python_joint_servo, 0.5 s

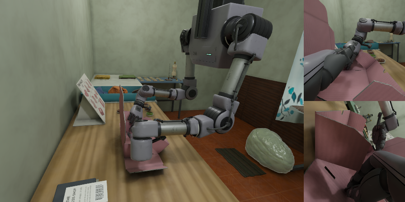R joints -10 -3 108 46 -72 -99, 408 -117 805, 46 15 -87, 6 98 20, 0, tips 16 39 124, 21 51 125, 5 52 125, -12 43 55, -28 40 51. L joints 11 5 82 74 -105 -55, 368 95 844, -50 -47 -73, -28 88 -38, 29, tips 55 -104 74, 30 -143 97, 5 -153 102, -20 -145 97, -44 -122 85. Torso joints 678. Base. Camera 564 726 1256, -29 -91 -31, -96 28 6
right.servo_j([-0.181, -0.054, 1.887, 0.796, -1.251, -1.723])
right.gripper.move(0.000)
right.move_thumb(0.016, 0.039, 0.124)
right.move_index(0.021, 0.051, 0.125)
right.move_middle(0.005, 0.052, 0.125)
right.move_ring(-0.012, 0.043, 0.055)
right.move_little(-0.028, 0.040, 0.051)
left.servo_j([0.191, 0.084, 1.434, 1.297, -1.836, -0.954])
left.gripper.move(0.029)
left.move_thumb(0.055, -0.104, 0.074)
left.move_index(0.030, -0.143, 0.097)
left.move_middle(0.005, -0.153, 0.102)
left.move_ring(-0.020, -0.145, 0.097)
left.move_little(-0.044, -0.122, 0.085)
torso.move(0.678)
base.move(0.000, 0.000, 0.000)

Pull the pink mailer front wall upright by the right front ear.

right.servo_j([-0.180, -0.048, 1.875, 0.799, -1.259, -1.706])
right.move_thumb(0.026, 0.069, 0.109)
right.move_index(0.020, 0.036, 0.119)
right.move_middle(0.005, 0.035, 0.114)
right.move_ring(-0.012, 0.042, 0.056)
right.move_little(-0.027, 0.040, 0.051)
left.servo_j([0.231, 0.049, 1.257, 1.239, -1.796, -1.065])
left.move_index(0.030, -0.144, 0.097)
left.move_ring(-0.020, -0.144, 0.098)
left.move_little(-0.045, -0.122, 0.085)
